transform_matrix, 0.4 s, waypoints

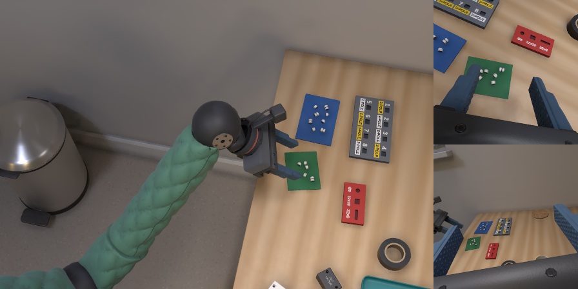R 908 -59 334, 41 91 -7, 91 -40 6, 110. L 825 369 108, 66 -24 -71, -35 -94 0, 60. Camera 511 -98 1230, 15 44 -89, 93 -37 -3
right matrix: -0.023 0.913 0.407 0.908 0.087 -0.403 0.911 -0.059 0.996 0.056 -0.070 0.334; gripper: 0.110
left matrix: 0.662 -0.348 0.664 0.825 -0.247 -0.937 -0.245 0.369 0.707 -0.002 -0.707 0.108; gripper: 0.060

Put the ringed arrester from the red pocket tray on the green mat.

right matrix: -0.023 0.913 0.407 0.908 0.087 -0.404 0.911 -0.059 0.996 0.056 -0.071 0.333
left matrix: 0.663 -0.350 0.662 0.819 -0.248 -0.937 -0.247 0.372 0.706 0.000 -0.708 0.114
